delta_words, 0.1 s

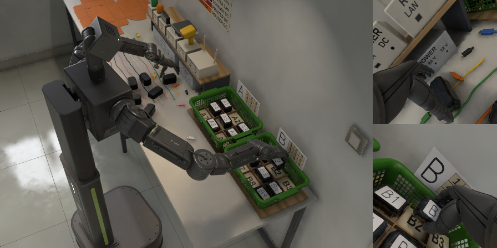R 424 1460 1153, 17 98 10, 87 -20 45, 43, tips 13 11 105, 17 67 105, 3 67 106, -10 67 102, -23 74 92. L -74 1513 1793, 0 100 0, -95 0 -32, 81, tips 13 12 102, 18 -91 104, 4 -91 104, -11 -92 101, -23 -89 84. Base. Camera 2370, 1 73 68, 100 -1 0

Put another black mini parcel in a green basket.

R right 3 down 43 away 2 ccw 1 close 15t501519497i500490499m501493499r500497500l500500500 L down 25 tipaway 0t500495501i500506501m500505501r500505501l500503502 B500500500
